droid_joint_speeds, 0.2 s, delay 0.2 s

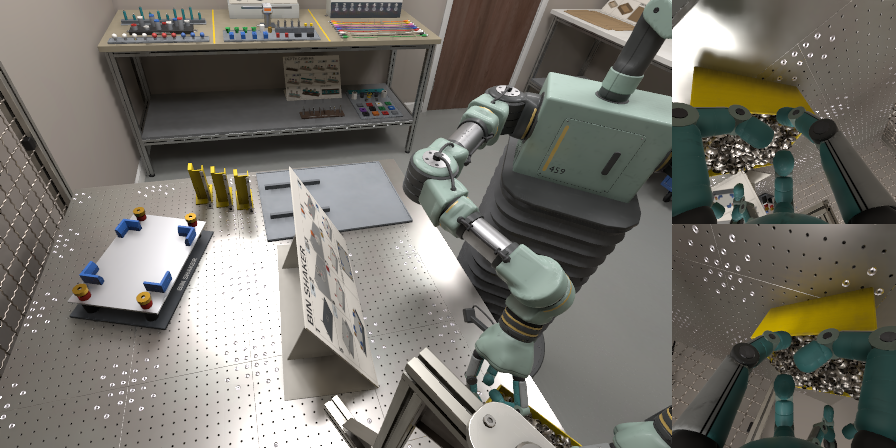R joints 89 19 -93 79 -142 90 111, 672 -97 105, 45 -5 -89, -24 95 -17, 9, tips 0 0 147, 16 9 108, -16 10 108. L joints 77 13 -63 50 -141 87 42, 738 89 104, 38 -23 -90, 79 59 17, 9, tips 0 0 146, 16 -10 108, -16 -10 108. Torso joints 326. Base. Camera 1032 -255 767, -68 -26 -69, -41 91 6

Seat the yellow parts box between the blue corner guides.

[-0.09, 0.00, 0.03, -0.04, -0.01, -0.08, 0.02, 0.93, 0.000, 0.000, 0.000, 0.000, 0.000, 0.000, 0.000, 0.000, 0.000, -0.06, -0.02, 0.00, -0.04, 0.00, -0.09, 0.01, 0.93, 0.000, 0.000, 0.000, 0.000, 0.000, 0.000, 0.000, 0.000, 0.000, 0.000, 0.000, 0.000, 0.00]
